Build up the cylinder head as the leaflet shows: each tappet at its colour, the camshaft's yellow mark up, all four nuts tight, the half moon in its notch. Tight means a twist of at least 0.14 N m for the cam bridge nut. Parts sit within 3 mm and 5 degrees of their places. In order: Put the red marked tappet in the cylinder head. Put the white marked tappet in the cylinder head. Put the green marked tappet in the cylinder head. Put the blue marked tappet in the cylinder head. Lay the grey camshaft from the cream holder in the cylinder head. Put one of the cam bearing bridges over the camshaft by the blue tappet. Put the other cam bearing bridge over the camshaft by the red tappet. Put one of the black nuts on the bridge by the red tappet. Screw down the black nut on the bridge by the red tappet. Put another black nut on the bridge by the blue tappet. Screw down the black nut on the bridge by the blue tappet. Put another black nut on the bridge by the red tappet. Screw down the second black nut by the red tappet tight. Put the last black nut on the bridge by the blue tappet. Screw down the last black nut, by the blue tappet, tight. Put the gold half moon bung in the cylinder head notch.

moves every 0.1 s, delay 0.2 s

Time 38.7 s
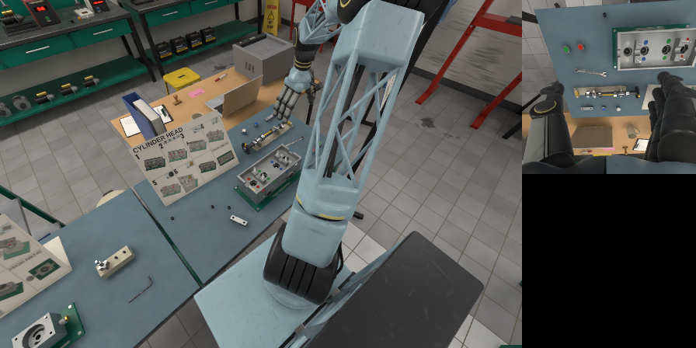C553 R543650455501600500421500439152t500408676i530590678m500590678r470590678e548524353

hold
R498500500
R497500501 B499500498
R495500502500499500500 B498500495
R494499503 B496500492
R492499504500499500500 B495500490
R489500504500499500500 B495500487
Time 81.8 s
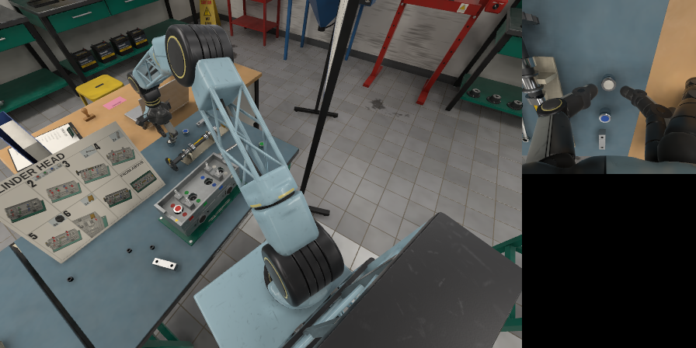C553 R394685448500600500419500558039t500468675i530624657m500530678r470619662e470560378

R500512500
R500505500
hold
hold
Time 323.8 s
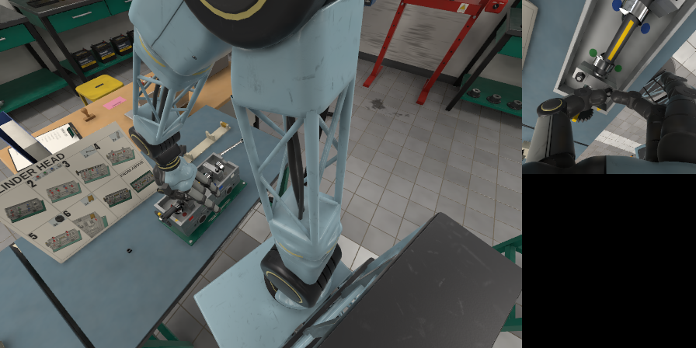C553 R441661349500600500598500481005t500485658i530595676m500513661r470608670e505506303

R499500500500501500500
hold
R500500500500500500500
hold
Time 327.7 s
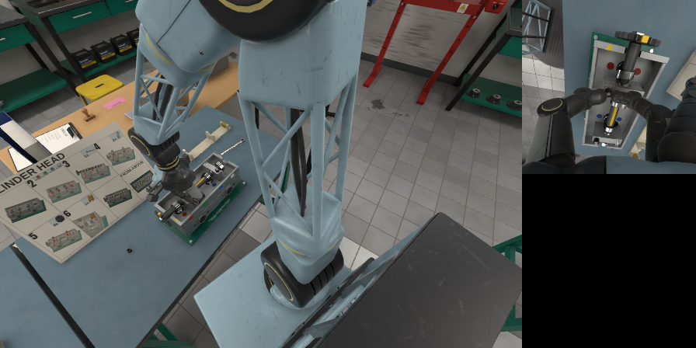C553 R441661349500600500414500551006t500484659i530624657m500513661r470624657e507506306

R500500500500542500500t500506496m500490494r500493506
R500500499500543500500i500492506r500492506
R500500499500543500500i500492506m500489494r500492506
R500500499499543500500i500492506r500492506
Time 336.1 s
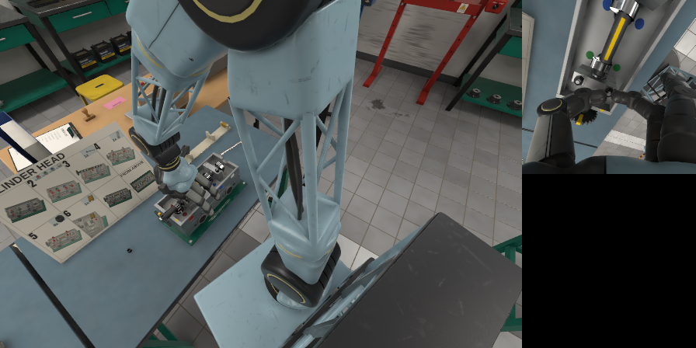C553 R441661349500600500598500478005t500485658i530594676m500513661r470594676e504506303

R499500499500467500500
R500500500500458500500t500498500m500501500
R500500501500456501500t500498500m500501500
R500500500500456501500t500497500m500502499
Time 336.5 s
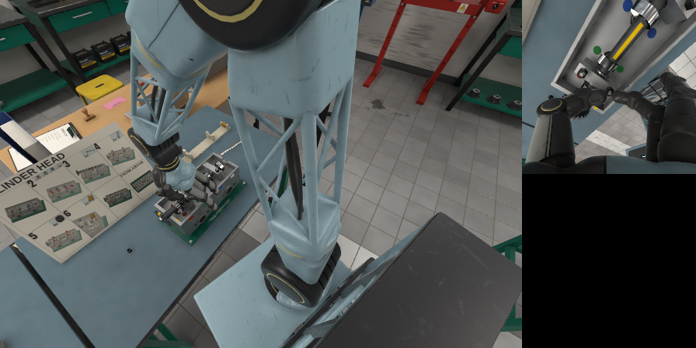C553 R441661349501600500600500509008t500484658i530594676m500515661r470594676e504506303

R500500500500456500500t500498500
R500500500501456500500i500507497r500507497
R500500500500456500500i500517491r500516491
R501500500500456500500i500523486r500517491
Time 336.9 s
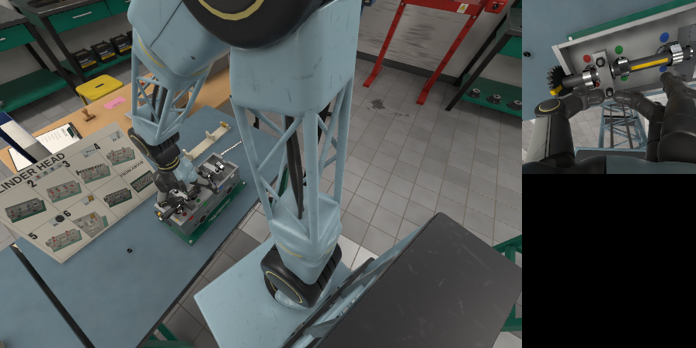C553 R441661349500600500568500573012t500481658i530596676m500517660r470596676e505506303

R500500500500456500500i500519487r500516490
R500500500500456501500i500513490r500514490
R500500500500457501500i500508494r500511491
R501500500500458500500
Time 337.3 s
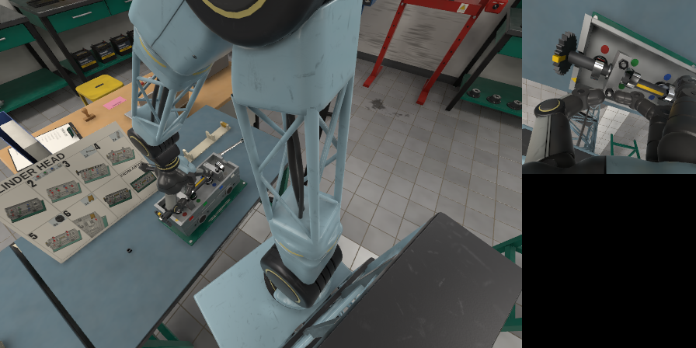C553 R441661349500600500519500598012t500481658i530618663m500517660r470615665e505506304

R500500500500471500500i500502498r500504496
R500500500500487500500
Ri500503498
Ri500504496
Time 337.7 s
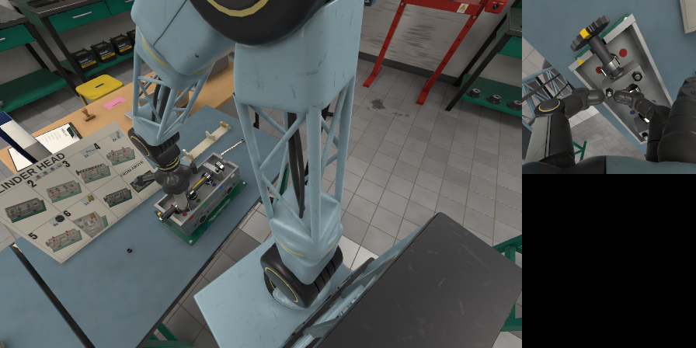C553 R441661349500600500470500595012t500481658i530622659m500517660r470623658e506506304

Rt500501500i500502498m500499500
R500500501500501500500t500505500m500495500
R500500501500502500500
R501500501500502500500t500505500m500495500
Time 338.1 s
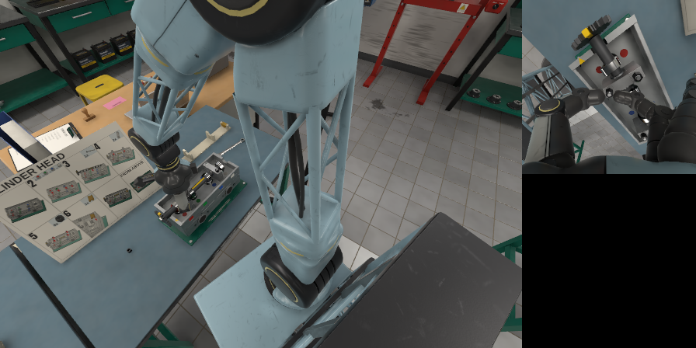C553 R441661349500600500469500595010t500483658i530625657m500516660r470624657e506506305

R501500500500503500500t500499500m500495500
R500500500500516500500t500504497i500498502m500492496r500499502
R500500500500531500500t500509493i500493506m500484489r500496503
R500500500500540500500t500515490i500493506m500477483r500493506
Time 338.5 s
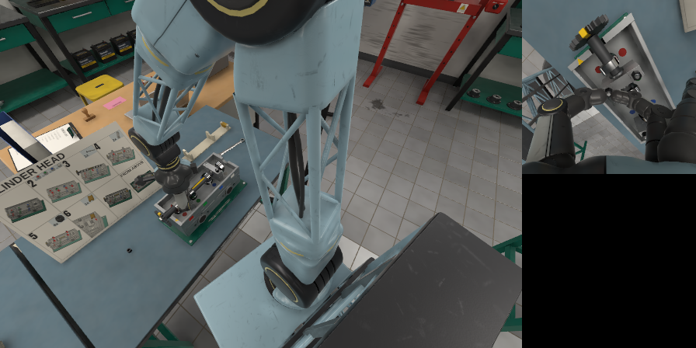C553 R441661349500600500474500597005t500484659i530625657m500513661r470624657e506506304

R500500500500543500500i500492506r500492506
R500500500500543500500t500516490i500492506m500475483r500492506
R500500500500543500500i500492506r500492506
R500500500499543500500i500492505r500492505
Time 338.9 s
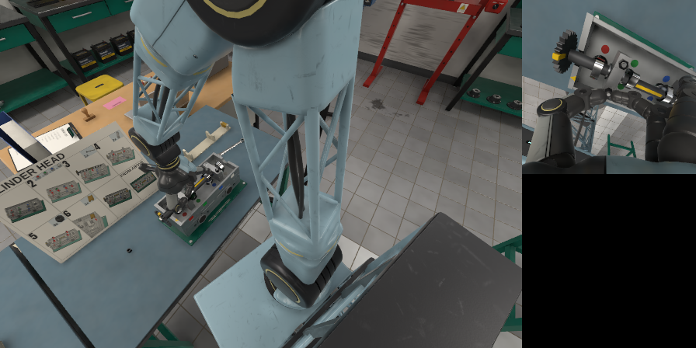C553 R441661349500600500531500595005t500484659i530616664m500513661r470617663e505506304

R500500500499543500500i500492505r500492505
R500500500500542499500i500492505r500492505
R499500500500537499500i500492505r500492505
R499500500500522500500r500492504
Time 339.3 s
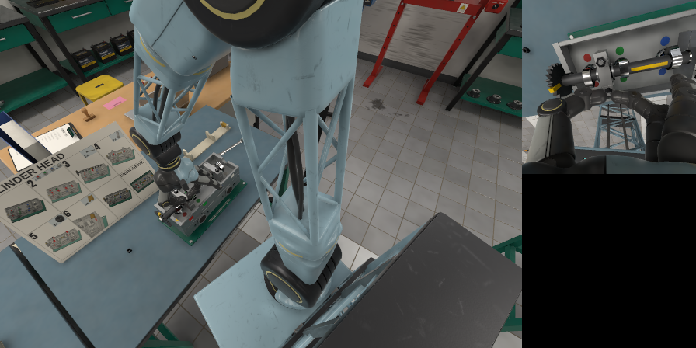C553 R441661349500600500585500553005t500485659i530605671m500513661r470606670e505506303

Rr500491504
hold
hold
R499500500500507500500
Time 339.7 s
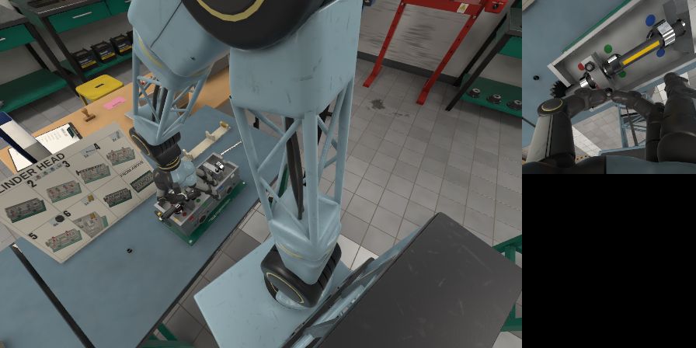C553 R441661349500600500594500535005t500485659i530600675m500513661r470597675e505506303

R499500500500512500500
R499500500500510500500
hold
hold
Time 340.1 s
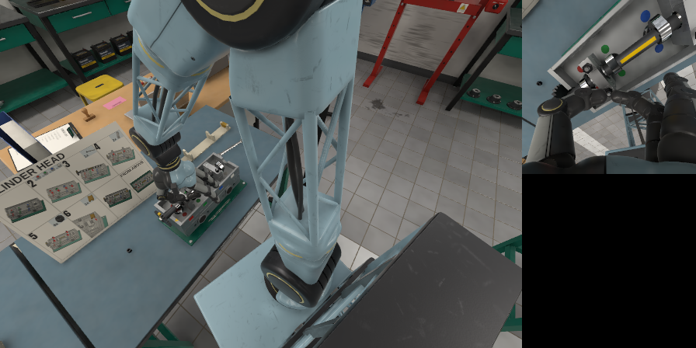C553 R441661349500600500597500525005t500485659i530599675m500513661r470595676e505506303

Rt500512492m500480487
Rt500504497m500493496
Rt500499500m500500501
Rm500501500
Rt500498500m500501500
Rm500501500
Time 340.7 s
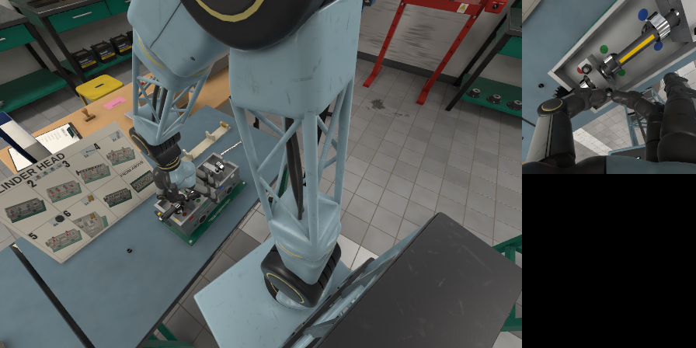C553 R441661349500600500597500523006t500485659i530599675m500514662r470595676e505506303

Rt500496500i500502499m500503500r500502499
Rt500494500i500509494m500507499r500511495
Rt500494500i500514491m500507499r500516491
Ri500515490m500504499r500520488
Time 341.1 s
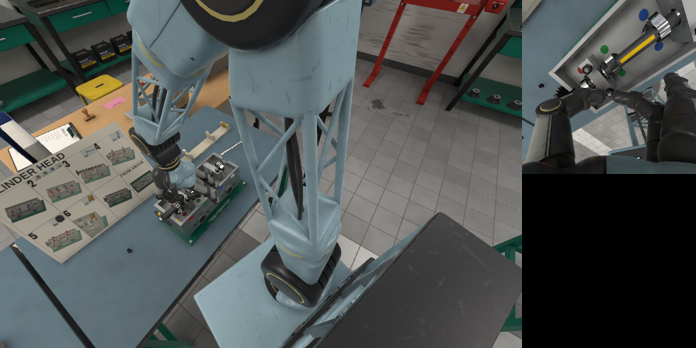C553 R441661349500600500597500523011t500482659i530600674m500516661r470596675e505506303

Rt500498499i500515489r500518488
Ri500511491r500513491
R500498500i500508494r500507494
R499489499500499500500
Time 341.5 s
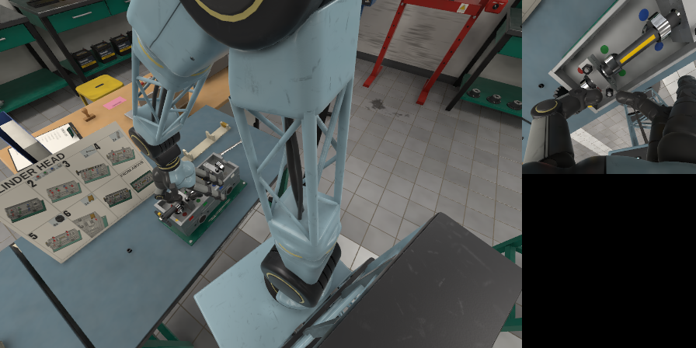C553 R441661349500600500597500523020t500477658i530619662m500521660r470620661e505506303

R496480497500496500500i500502498r500502498
R488478492500490500500r500504496
R479484487500485499500
R473492484500482499500
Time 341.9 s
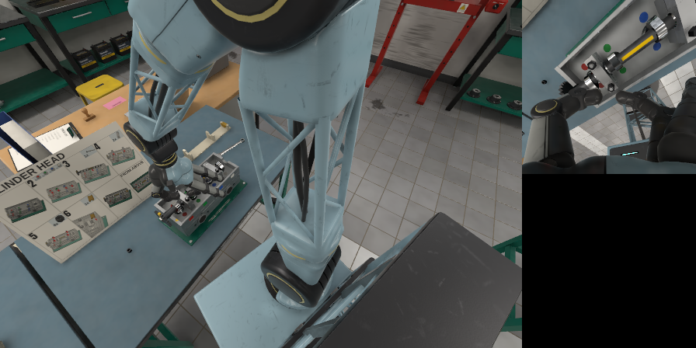C553 R438654348500600500595500530021t500477657i530624657m500521660r470621660e508505300

R470497483500481500500r500505496
R471500482499481500500
R471502482499482500500r500502498
R471503482500482501500
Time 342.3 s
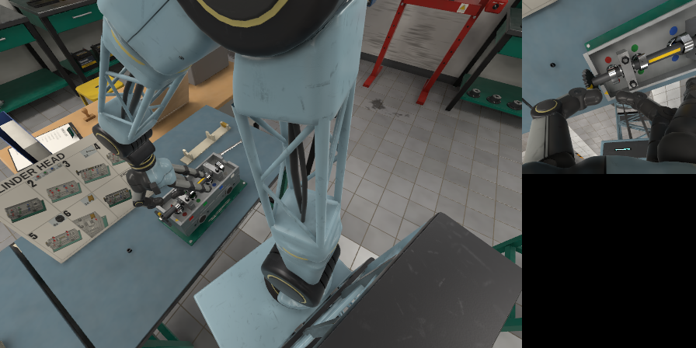C553 R428652342501600500586499551021t500477657i530624657m500521660r470624658e505506300

R471503482500482501500
R471502482500481501500
R471502483499481500500
R471502483499482500500
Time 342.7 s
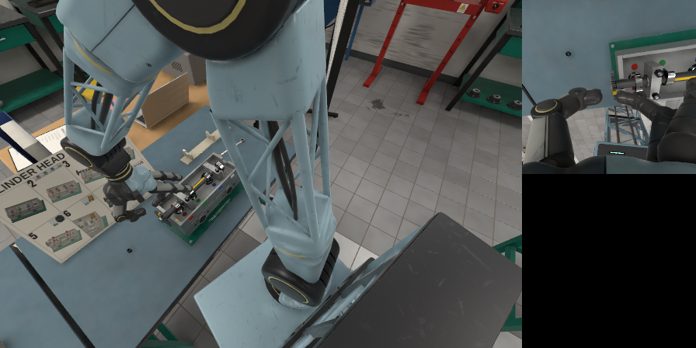C553 R416653334501600500569499572021t500477657i530624657m500521660r470625657e498507302

R471503482500482501500
R471505482500482501500
R472506483500482501500
R473511484499482501500
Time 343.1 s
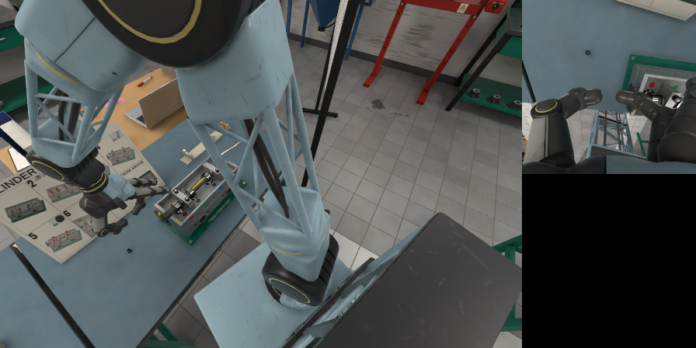C553 R404655327501600500547499588021t500477657i530624657m500521660r470625657e490509304

R475516485500481501500
R480523487500481500500
R484527490500482500500
R490531494500482501500e477513515
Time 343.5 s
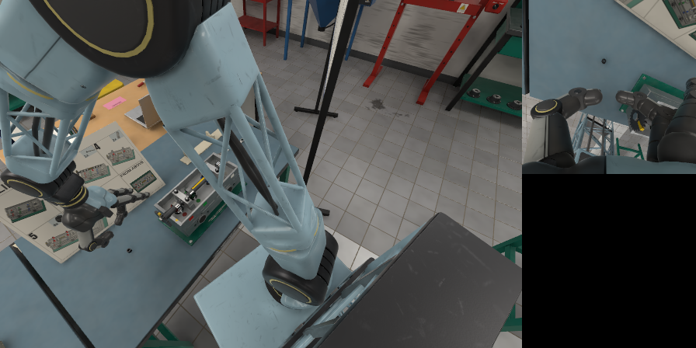C553 R392660321501600500522500598021t500477657i530624657m500521660r470625657e480513307

R494532497500482501500
R498533499499482501500
R500533500499483501500
R501531500500486501500
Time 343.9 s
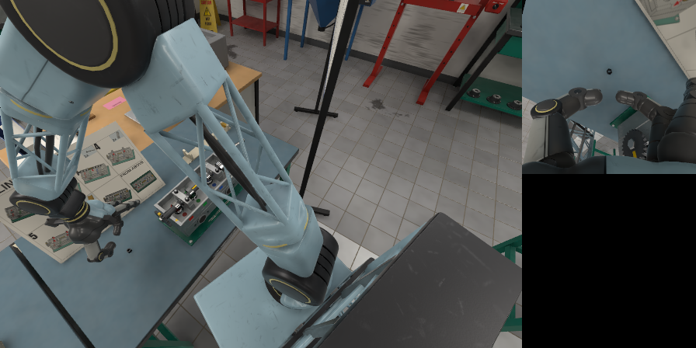C553 R388675318501600500492500600021t500477657i530624657m500521660r470625657e467521314

R501527500500490501500
R501516499500494501500
R501505500
hold
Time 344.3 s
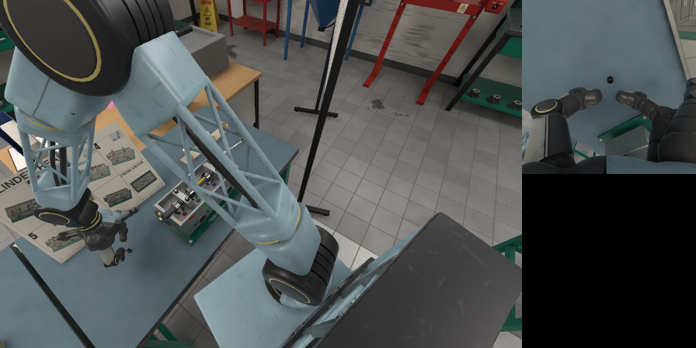C553 R389686318501600500476501597021t500477657i530624657m500521660r470625657e462525318

hold
hold
R498507502
R496514503501501500500
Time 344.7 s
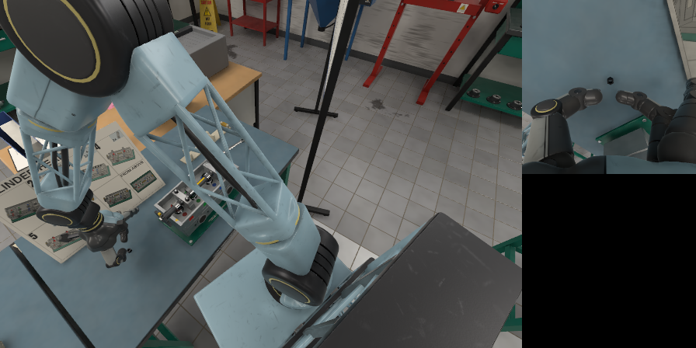C553 R389686318500600500475500597021t500477657i530624657m500521660r470625657e461525318

R496520502
R498520501
R500517501
R500512501
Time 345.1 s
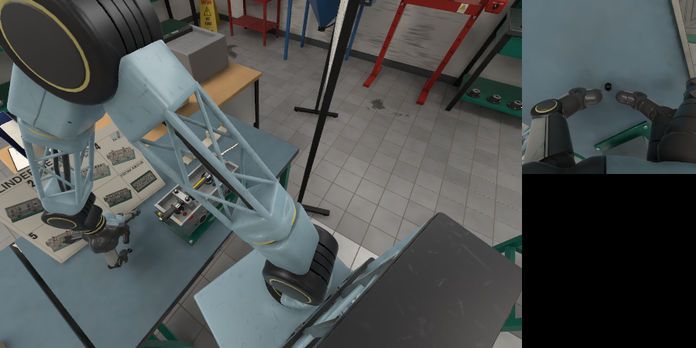C553 R387693319500600500476500597021t500477657i530624657m500521660r470625657e455529319

R500506500
hold
hold
hold
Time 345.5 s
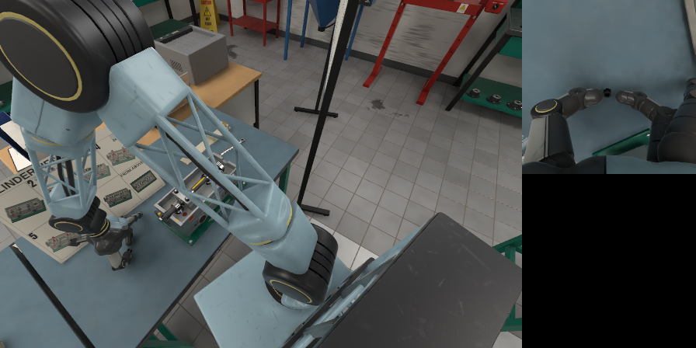C553 R387697319500600501476500597021t500477657i530624657m500521660r470625657e453531319

hold
Rt500503501m500496500
R500499500t500505501m500495500
Rt500505500m500495500
Rt500504500m500495500
Rt500504500m500495500
Rm500495500
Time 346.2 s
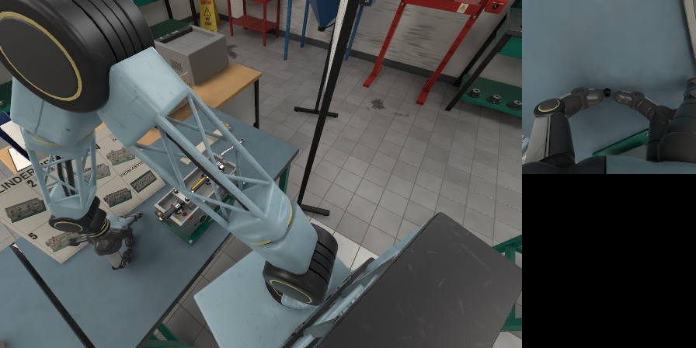C553 R387696319500600501476499597013t500481658i530624657m500517660r470625657e453531319

Rt500504500m500495500
R500500500t500500498i500499501m500497498r500499501
Rt500502497i500496504m500495496r500494505
Ri500494505r500493506
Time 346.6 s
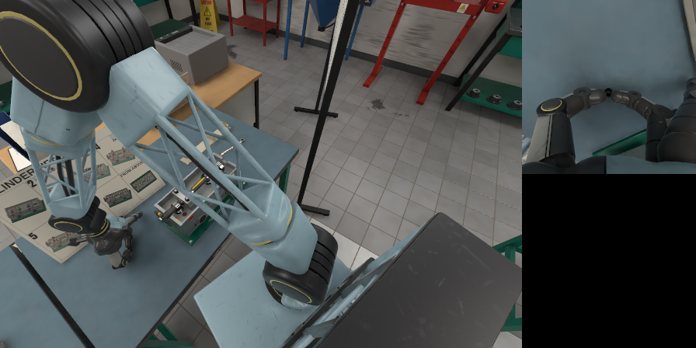C553 R387696319500600501476499597006t500483659i530624657m500513661r470625657e453531319

R500494500t500504498i500492506m500494498r500492506
R501483501t500505498i500492506r500492506
R505470505500496500500i500492506m500493497r500492506
R511460512500489500500i500492505r500492505
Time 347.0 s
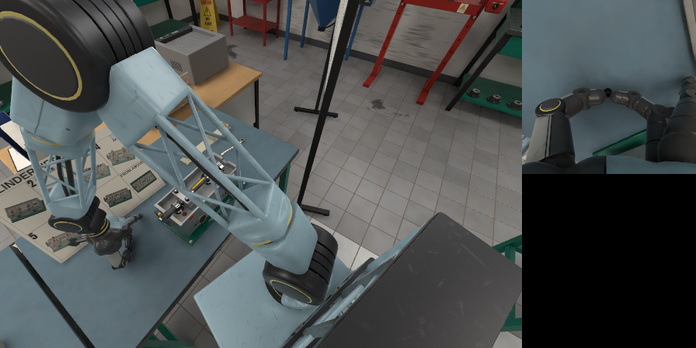C553 R387695319500600501476499597006t500483658i530617663m500512660r470616664e455529319

R517457518500484500500i500492505r500492505
R522459523499482499500i500492505r500492505e544480511
R524462526499482499500i500492505r500492505
R525464529500482499500i500492505r500492504
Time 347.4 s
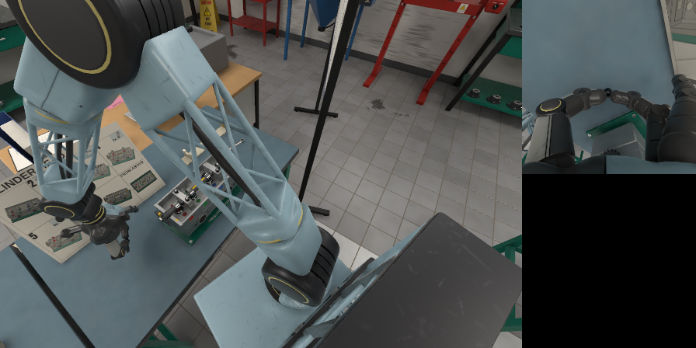C553 R392678324499600501461499592005t500483658i530607669m500512661r470607670e471520320

R526464528500481500500i500492504
R526465528500481499500r500496502
R526465529500482499500r500496501
R525465528500482499500
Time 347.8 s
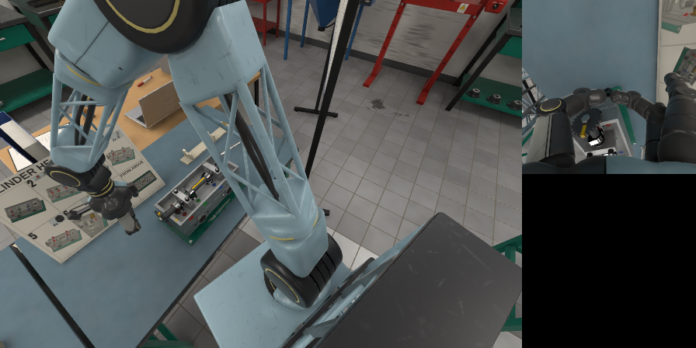C553 R403663336499600500437499578005t500484658i530597675m500512661r470598675e489513320

R527467529500482499500
R529471532500482499500
R531479535500482500500
R533487537500482500500
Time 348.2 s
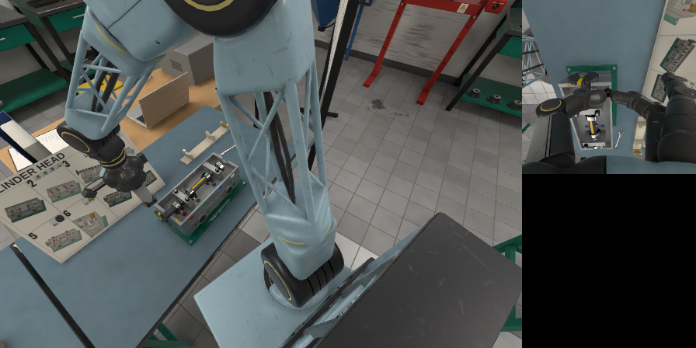C553 R414648348499600501419499559005t500484658i530596676m500512661r470594676e502508314

R534496538500482499500
R534503538500482499500
R535508538500482499500
R535510538500482499500
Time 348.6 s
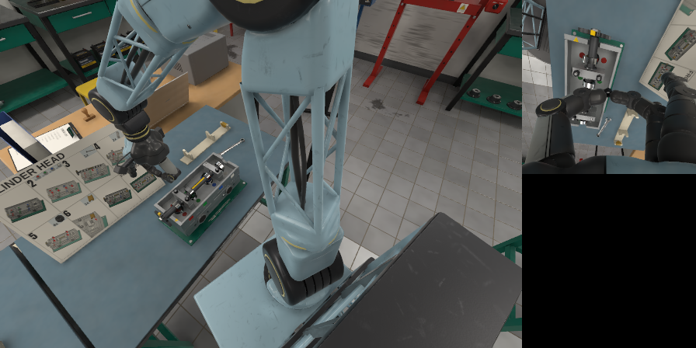C553 R428644363499600500407499536005t500484658i530596676m500512661r470594676e509507312

R534512538501482500500
R534513537501482500500e509503519
R530514531501486500500
R522515524501492500500
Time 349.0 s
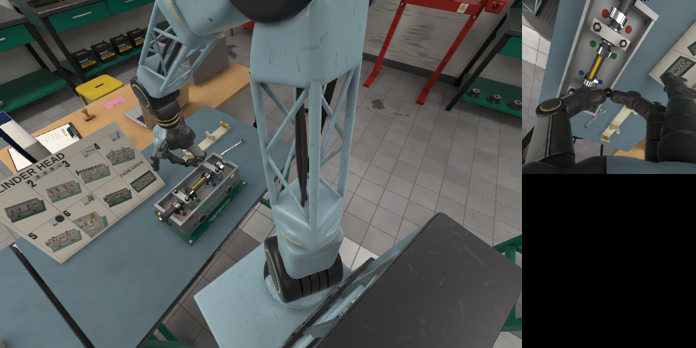C553 R443649379499600500400499510005t500483658i530596676m500512661r470594676e512508318

R512513514
R505506505501499499500
hold
R500499500
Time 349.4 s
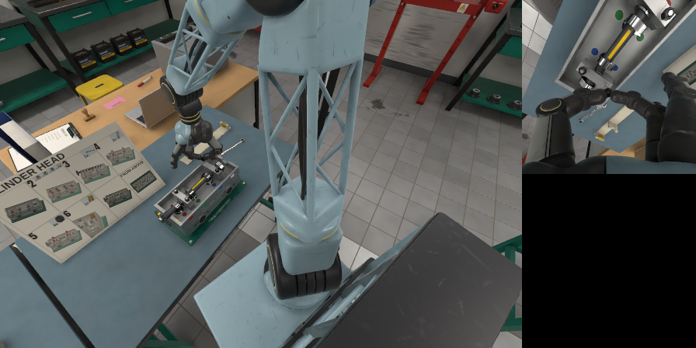C553 R451654388499600500400499499005t500483658i530596676m500512661r470594676e513509324

hold
hold
hold
hold
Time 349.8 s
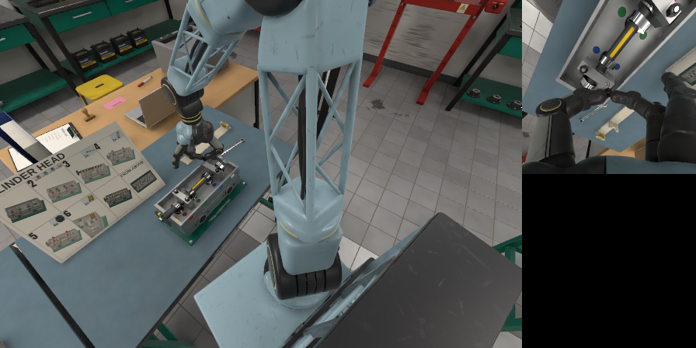C553 R451654388500600500400500499005t500483658i530596676m500512661r470594676e513509324

R500501500
R500503500
R501505500
R501506500499500499500
R501506500t500504498i500499501m500492495
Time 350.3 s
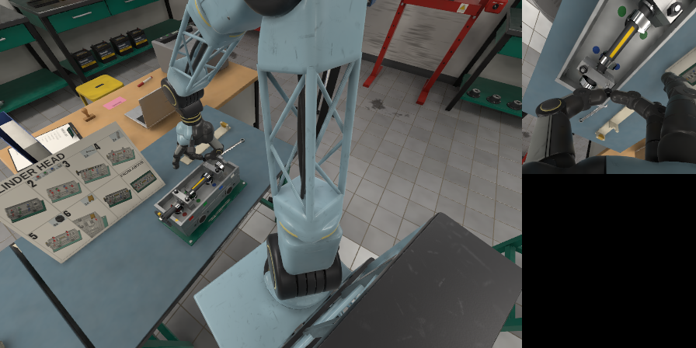C553 R451655388500600500400500499005t500483658i530596676m500512661r470594676e513510325

R500505500
R500505500
R500505499
R500505500
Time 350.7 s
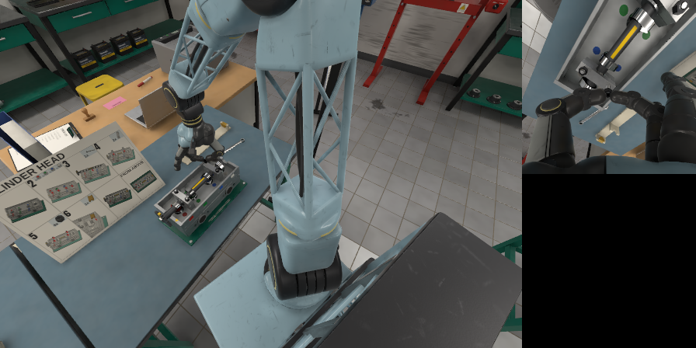C553 R451657388501600499400501499005t500483658i530595676m500512660r470594676e512510327

R500505500
R500504500
hold
R500500500
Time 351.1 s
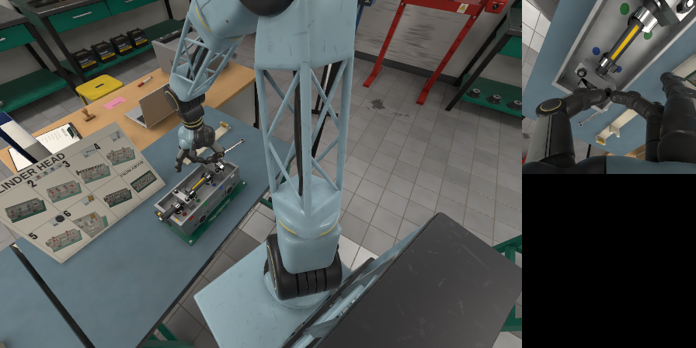C553 R451660388501600499400501499006t500483658i530595677m500512660r470594676e512511328

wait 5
R500500500500518500500
R500500500500537500500t500506497i500500499m500490495r500501500
R500500500500546500500
R500500500500546500500m500490494
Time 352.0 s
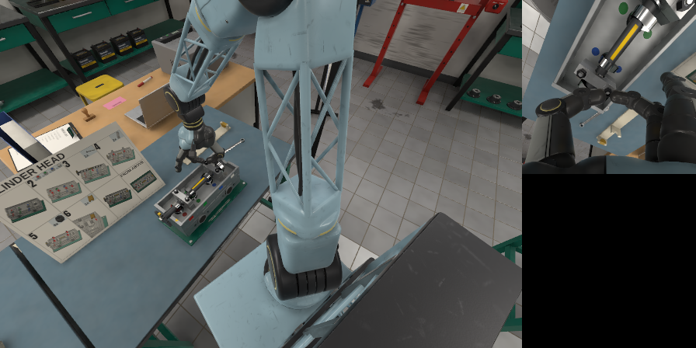C553 R451660388501600499401501516006t500483658i530595677m500512660r470594676e510511327

R500500499500546500500
R500500499501546499500
R500500499500546499500
R500500499500546500500
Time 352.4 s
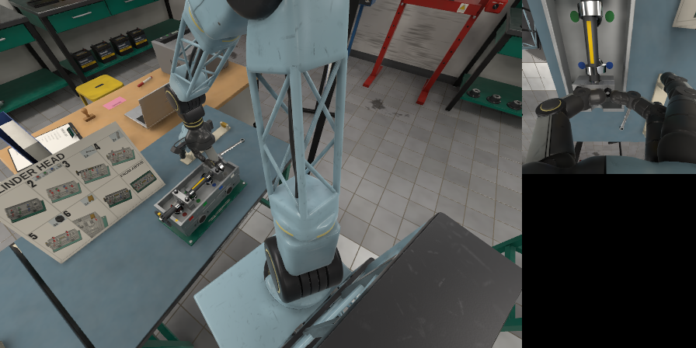C553 R451660388500600499432501574005t500483658i530595676m500512660r470595676e507510325

R499500499500546500500
R499500498500545500500
R499500498500545500500
R499500498500546499500
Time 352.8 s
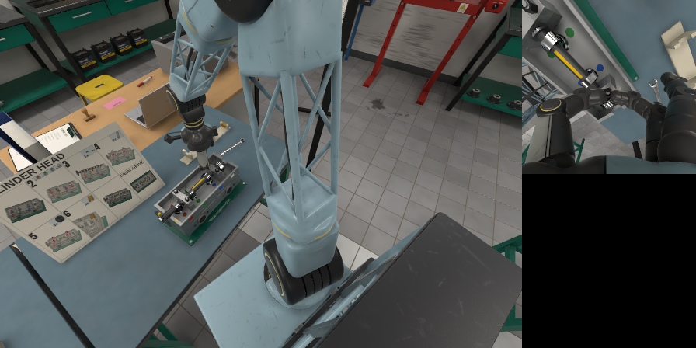C553 R451660388500600500485501599005t500483658i530595676m500512660r470595676e505510324

R499500499500546499500
R499500499500546500500
R498500499501546500500
R498500499500545499500
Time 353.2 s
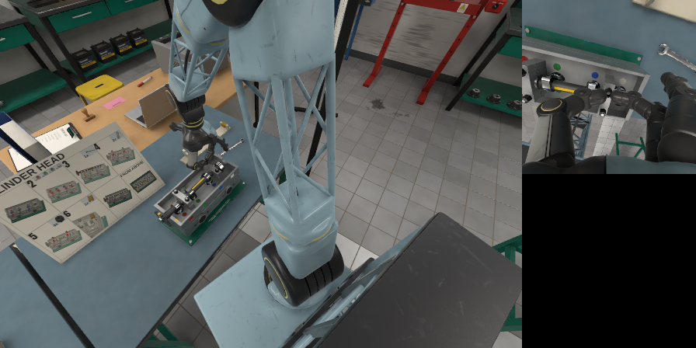C553 R452660388501600499556500583005t500484658i530595676m500513660r470595676e503510321

R498500499500545499500
R498501499500546500500r500499501
R498501499500546500500
R498501499500545500500
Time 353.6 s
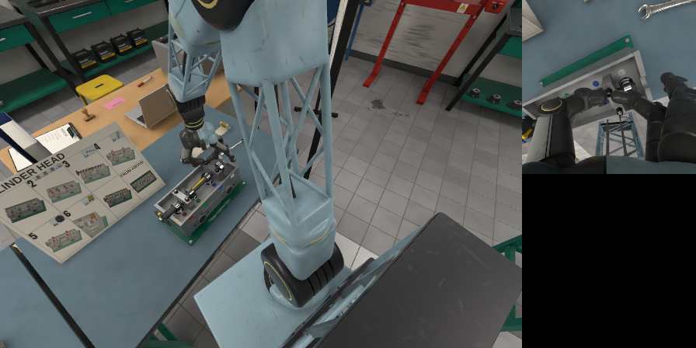C553 R452660388501600500592499539006t500485658i530595676m500513660r470595676e501510320

R498501499500545500500
R498501499500546500500
R498501499500543499500
R497501499500527499500
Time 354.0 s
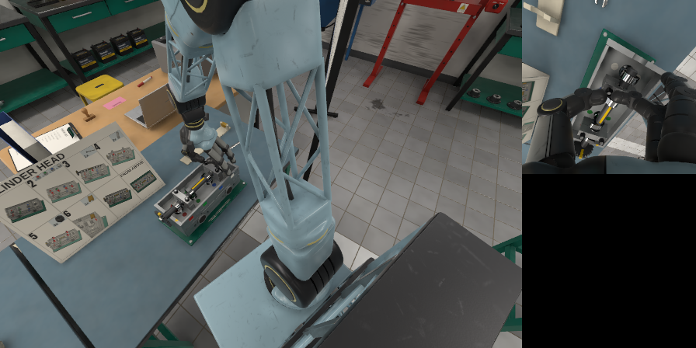C553 R452660388500600500594500465006t500485658i530595676m500514660r470594677e498510318

R497501499500510500500
R498500500
hold
R500500500500500500500
